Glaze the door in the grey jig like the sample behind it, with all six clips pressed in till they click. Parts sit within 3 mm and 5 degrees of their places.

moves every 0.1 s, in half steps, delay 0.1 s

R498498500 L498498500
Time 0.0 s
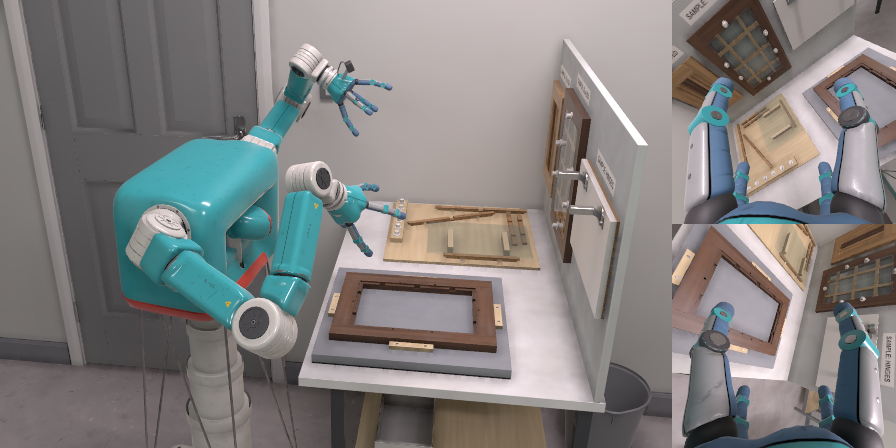C524 R522650603558562553581466452126t500427623i572500623m500572623r428500623e472669527 L526623718580555477486479403126t500573623i573500623m500427623r427500623e470636787

R498492500 L498492500
R498480500e495478495 L498480500e512492499
R498464500e492458492 L498464500e520480497
R498452500e492446492 L498452500e519468495
R498448500e495444495 L498448500e516462496
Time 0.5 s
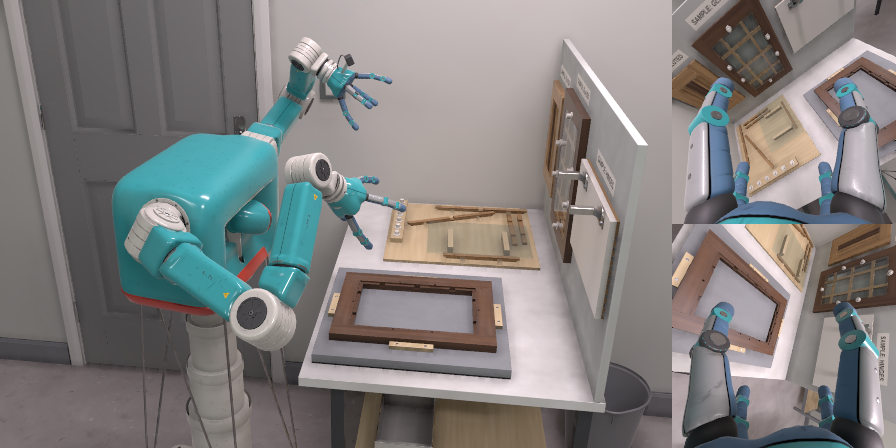C524 R522644603558562553581466452126t500427623i572500623m500572623r428500623e471661526 L525616718580555477486479403126t500573623i573500623m500427623r427500623e473632786

R500450500e495448495 L498450500e512460497
R500454500e495452495 L498454500e508462498
R498460500e495458497 L498460500e508468498
R498464500e495462497 L500464500e508470498
R500462500e495462497 L500462500e508470498
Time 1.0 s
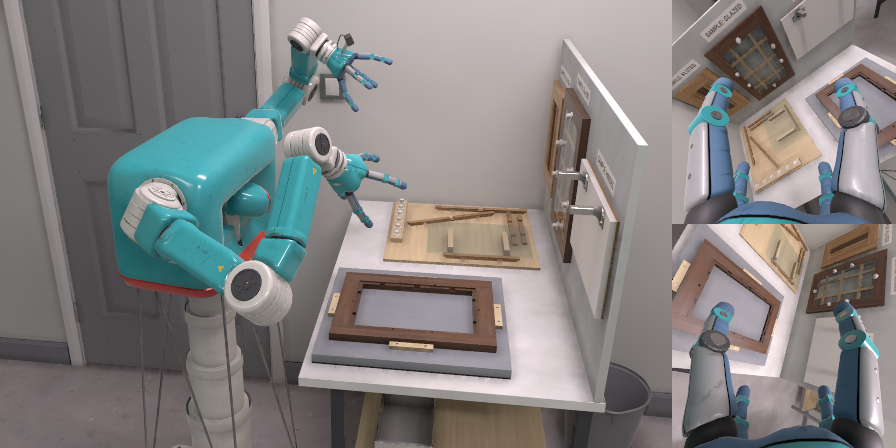C524 R522632603558562553581466452126t500427623i572500623m500572623r428500623e470648525 L525604718580555477486479403126t500573623i573500623m500427623r427500623e476621785

R500462500e495462497 L498462500e508470498
R498462500e495460497 L498462500e512470497
R498470500e492464494 L498470500e514478499
R498482500e490476494 L500484500e516490498
L500494500e514500497
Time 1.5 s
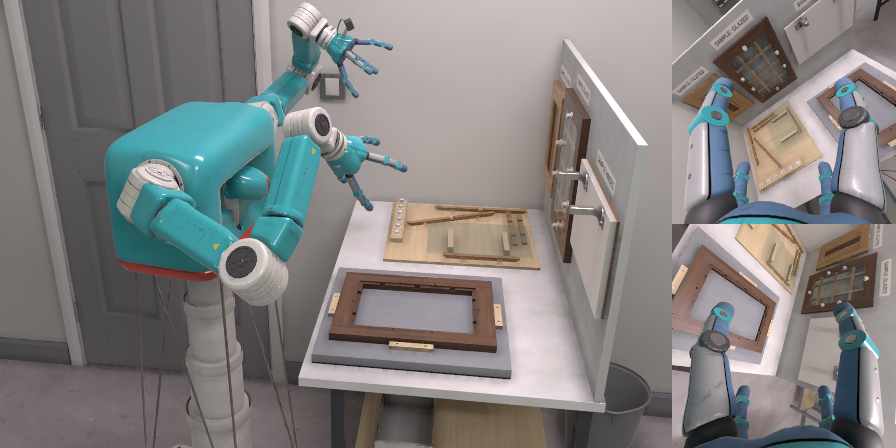C524 R522624603558562553581466452126t500427623i572500623m500572623r428500623e469639524 L525597718580555477486479403126t500573623i573500623m500427623r427500623e478615785

Le504502499
R500498500
hold
R498496500
B500500498
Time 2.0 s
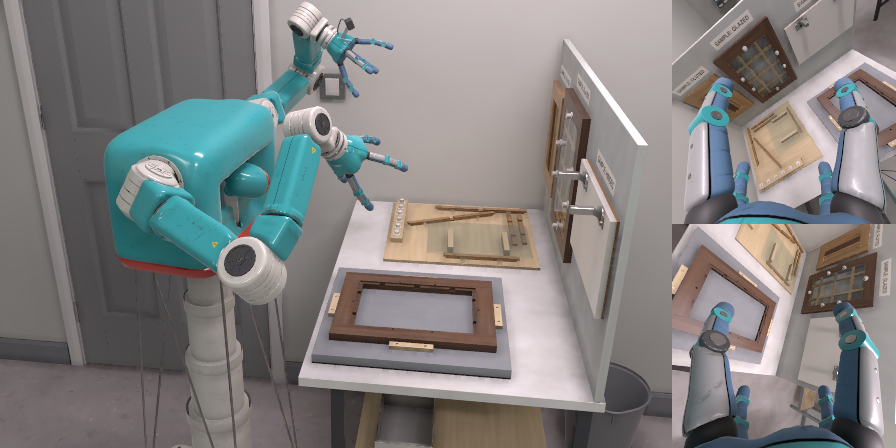C524 R522624603558562553581466452126t500427623i572500623m500572623r428500623e468638524 L526597718580555477486479403126t500573623i573500623m500427623r427500623e480615784

B499500494
B498500487
B497500479
B496499472
B496499467
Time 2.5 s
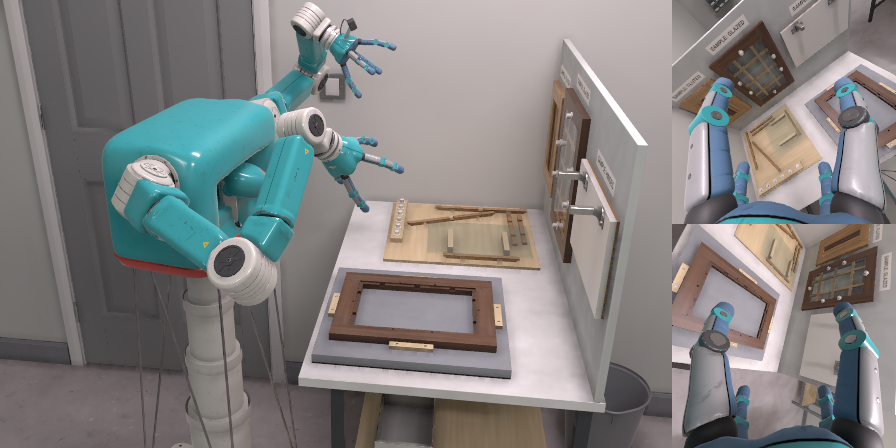C524 R518624599560562550578466448126t500427623i572500623m500572623r428500623e461638523 L528596714579555473481479404126t500573623i573500623m500427623r427500623e486615782

R498498499 L500498498 B495498462
B494497457
L500498500 B493496450
B492495444
B492494437
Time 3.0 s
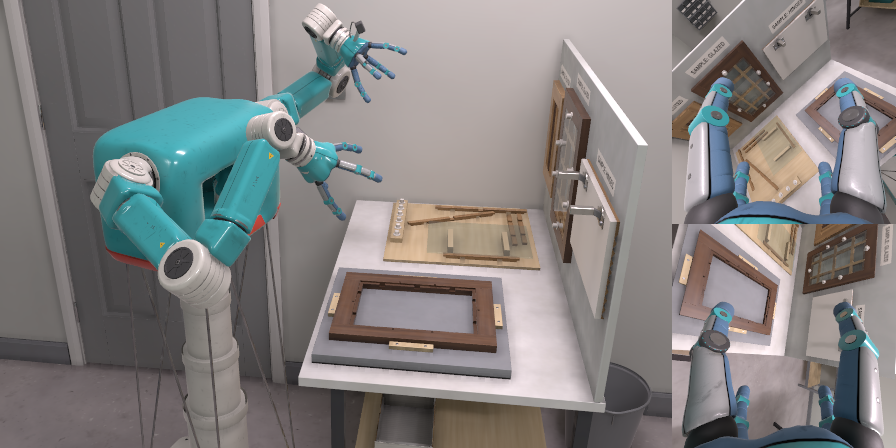C524 R509624589566562542571466439126t500427623i572500623m500572623r428500623e445638521 L533597702575555463469479407126t500573623i573500623m500427623r427500623e498615776

R500498498 L500498498 B491493429
B491492423
B491490417
B491489412
R500498498 L501498498 B491487406
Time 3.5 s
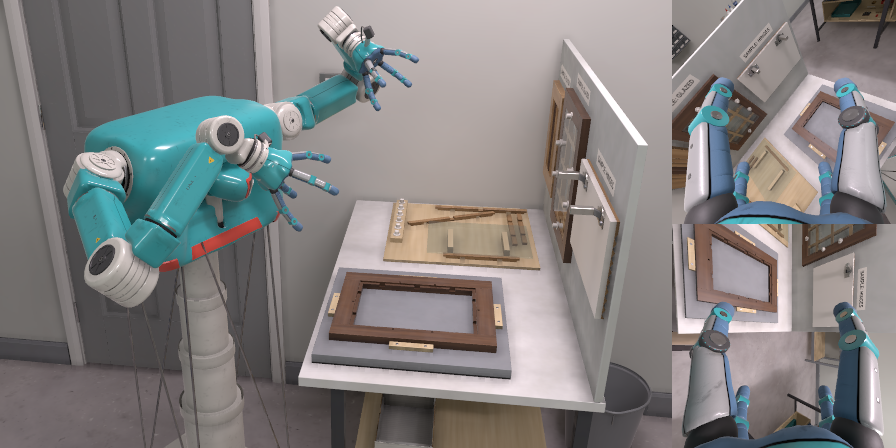C524 R488624574575562525554466423126t500427623i572500623m500572623r428500623e407638524 L539597677563555446447479418126t500573623i573500623m500427623r427500623e525615757

B491486401
B491485399
B490483397
B490481396
R500498500500502500500 B490479393
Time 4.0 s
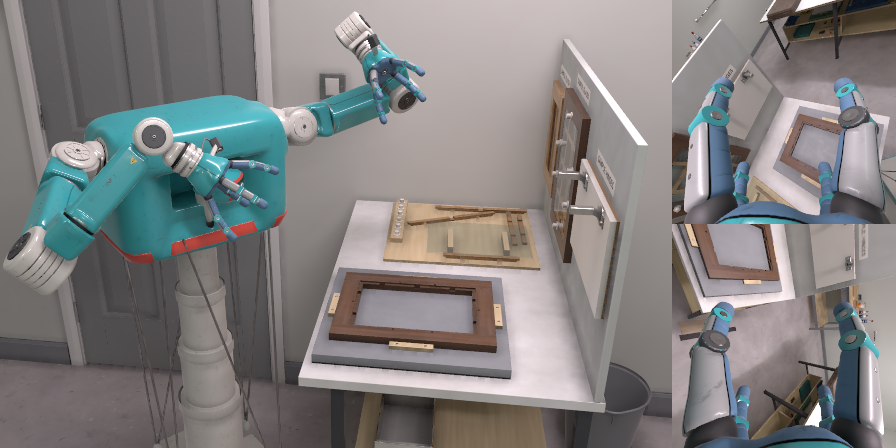C524 R460624562579562502529466411126t500427623i572500623m500572623r428500623e368638538 L539597646545555430426479436126t500573623i573500623m500427623r427500623e548614727

B489478391
L500498498 B488476392
B488474391
R498498500 B488472390
B488470392
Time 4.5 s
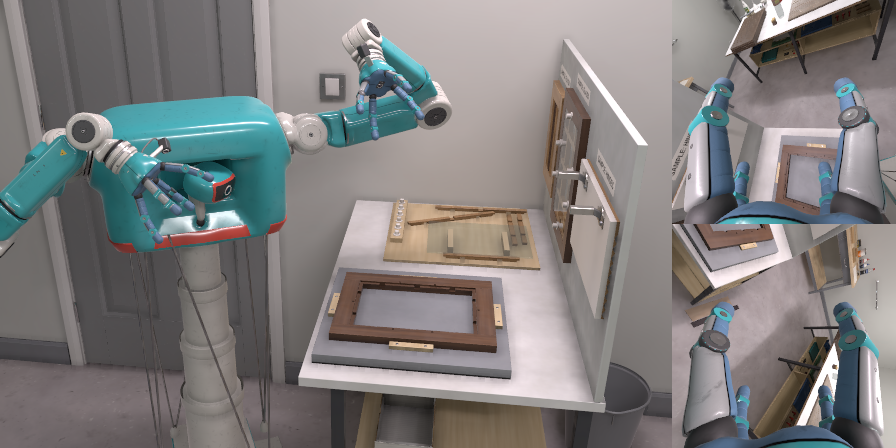C524 R428624558575562477500466406126t500427623i572500623m500572623r428500623e333638563 L529597614521555419410479462126t500573623i573500623m500427623r427500623e563614688

B488469393
B488467398
B488464404
B488462406
B488461410
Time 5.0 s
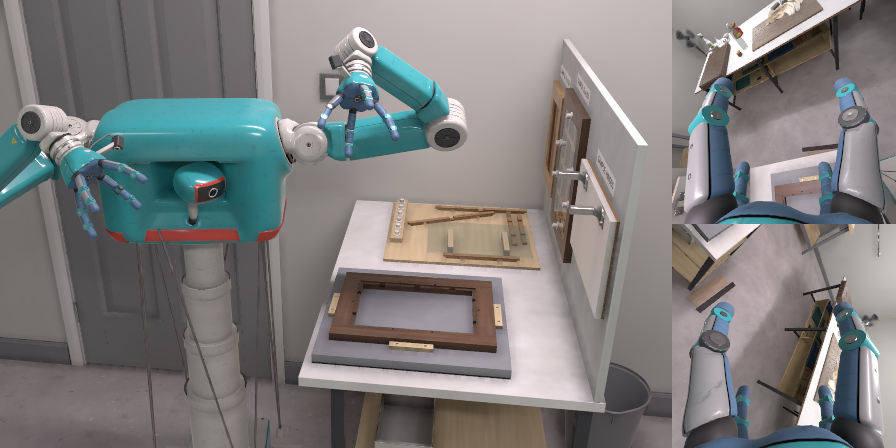C524 R398624562565562456472466410126t500427623i572500623m500572623r428500623e309638596 L511597585496555417403479490126t500573623i573500623m500427623r427500623e565614646

B488459415
B488457421
L500498502 B488455424
B489453426
B491452426
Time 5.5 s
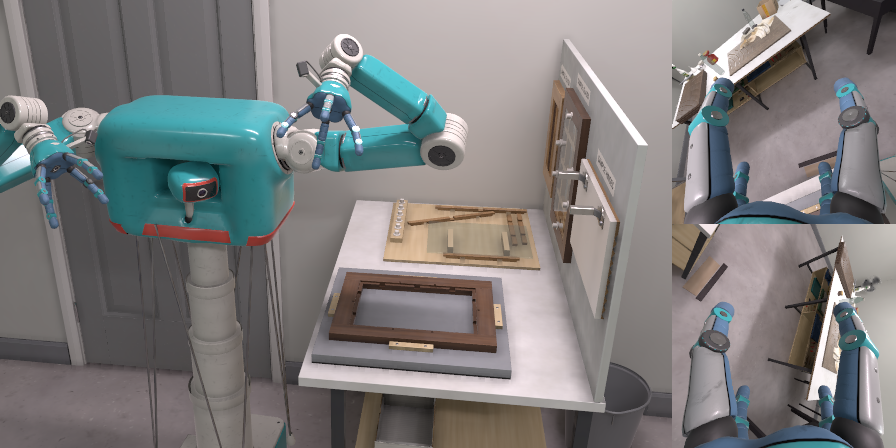C524 R379624571555562444454466418126t500427623i572500623m500572623r428500623e299638622 L495597571479555419403479511126t500573623i573500623m500427623r427500623e560614619

B493451428
B495450434
B497449440
B500448446
R500498500500498500500 L500498500 B502447454
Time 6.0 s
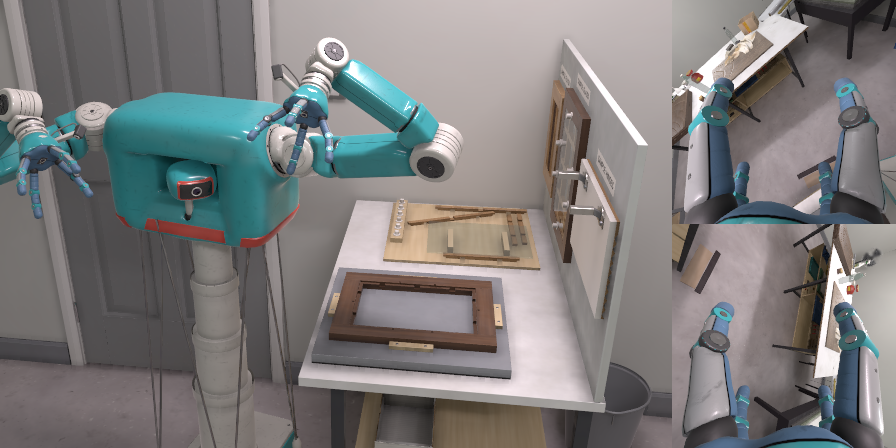C524 R366624582545562436442465426126t500427623i572500623m500572623r428500623e294638644 L480597563467555423406479526126t500573623i573500623m500427623r427500623e552614600

R497500497 B504447474
R503498497 L502498501 B505446495
B503445506
L506496507 B495445512
B482447496
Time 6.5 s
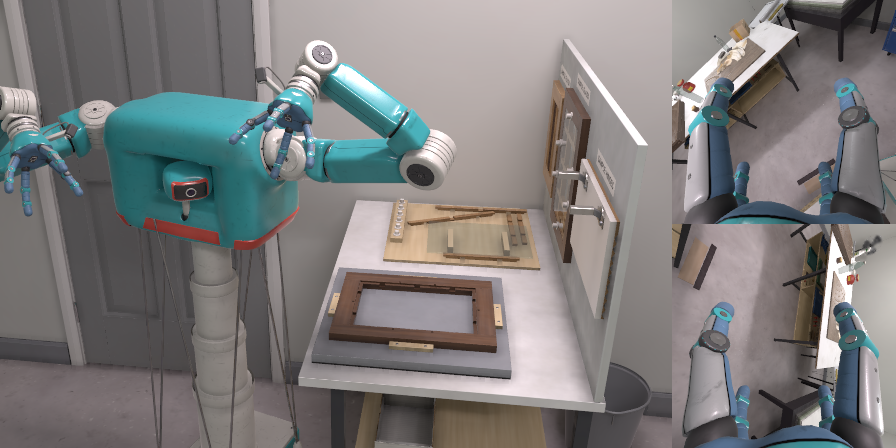C524 R366625582546562436443466425126t500427623i572500623m500572623r428500623e295638645 L480597563467555424406479526126t500573623i573500623m500427623r427500623e552615601

B471450484
B463451488
B454452492
B447453494
L501496506 B441454496
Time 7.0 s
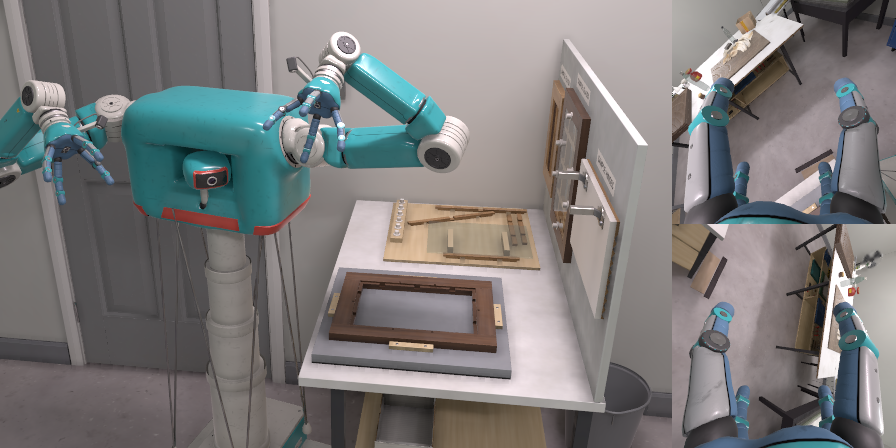C524 R377625599548562438445466424126t500427623i572500623m500572623r428500623e302638658 L492597585470555422405479522126t500573623i573500623m500427623r427500623e561615621

B438456497
B436458498
B436459498
B439461497
B444463496
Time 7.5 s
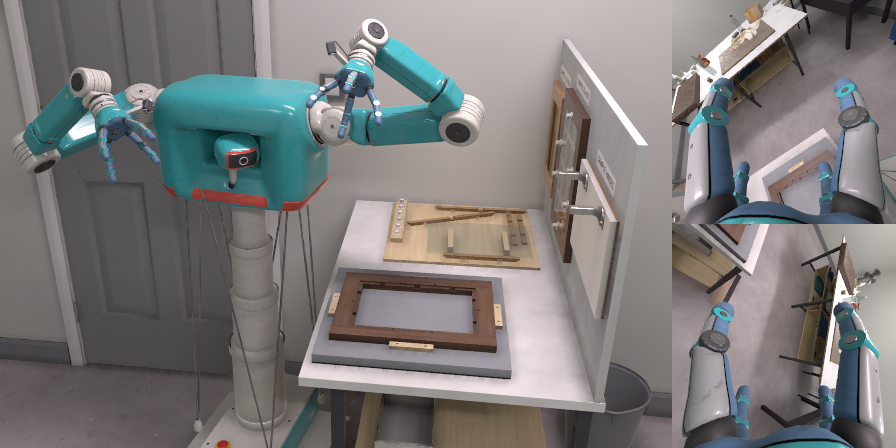C524 R396624634553562441451466420126t500427623i572500623m500572623r428500623e319638688 L512596628475555420403479515126t500573623i573500623m500427623r427500623e579615673

R501498498 B450464495
B458465493
B467466490
B478466487
B489466483
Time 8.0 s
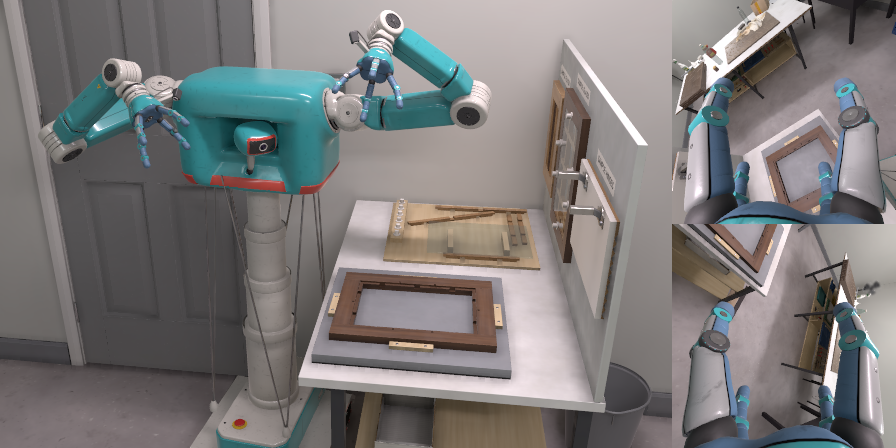C524 R407624653555562444455465418126t500427623i572500623m500572623r428500623e326638702 L522596652479555419403479511126t500573623i573500623m500427623r427500623e587615697

R497500495
L498500490
hold
L503496503
hold
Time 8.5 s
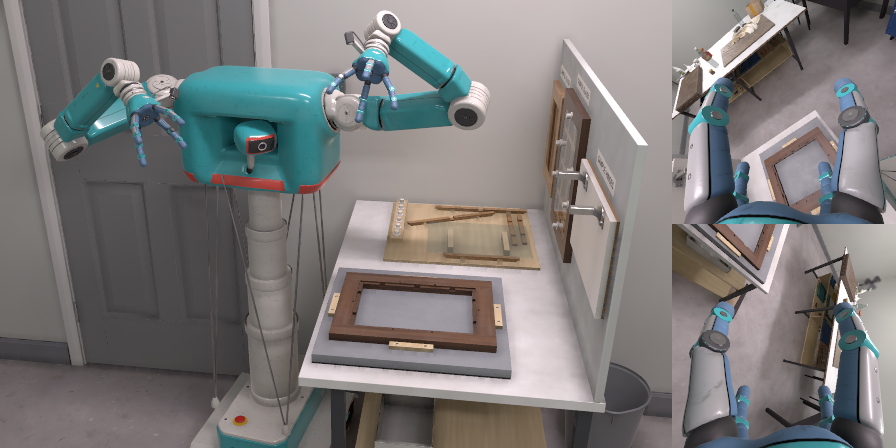C524 R403625655553562442452466419126t500427623i572500623m500572623r428500623e326638710 L519597650476555420403479515126t500573623i573500623m500427623r427500623e586615696

R503496503
hold
hold
hold
hold
